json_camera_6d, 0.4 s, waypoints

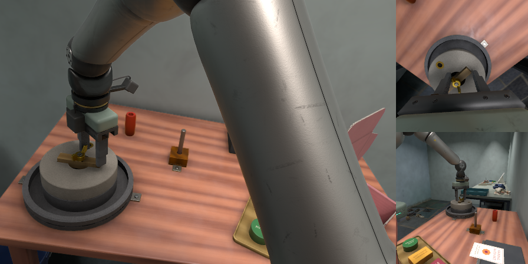R -228 44 661, -18 81 56, 74 49 -47, 52. Camera 1363, 18 -81 -56
{"arm": {"position": [-0.228, 0.044, 0.661], "rotation": [0.655, -0.332, 0.679, 0.735, 0.488, -0.470], "gripper": 0.052}}

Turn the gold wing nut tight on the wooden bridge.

{"arm": {"position": [-0.247, 0.045, 0.653], "rotation": [0.654, -0.334, 0.679, 0.736, 0.488, -0.468], "gripper": 0.052}}
